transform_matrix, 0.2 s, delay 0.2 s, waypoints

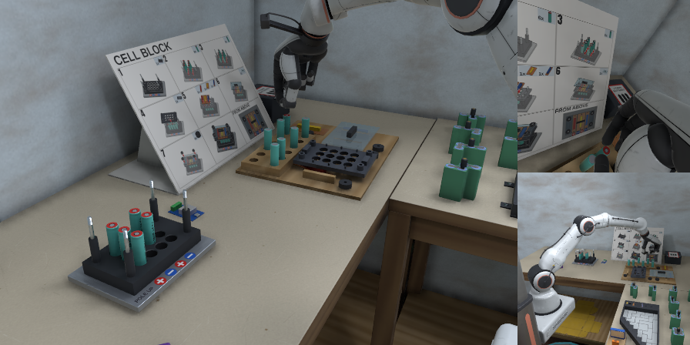R 746 -444 107, 8 9 -99, 70 -72 -1, 6, tips 24 47 155, 25 87 156, 9 61 105, -14 58 94, -30 55 85. Base. Camera 173 497 469, 51 -74 -44, -83 -56 0
matrix: 0.711 0.699 0.077 0.746 0.694 -0.715 0.087 -0.444 0.116 -0.009 -0.993 0.107; gripper: 0.006; thumb: 0.024 0.047 0.155; index: 0.025 0.087 0.156; middle: 0.009 0.061 0.105; ring: -0.014 0.058 0.094; little: -0.030 0.055 0.085
base: 0.000 0.000 0.000

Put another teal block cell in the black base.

matrix: 0.722 0.686 0.082 0.752 0.682 -0.727 0.080 -0.480 0.115 -0.002 -0.993 0.081; gripper: 0.007; middle: 0.009 0.062 0.105; little: -0.029 0.055 0.084
base: -0.001 0.000 0.000
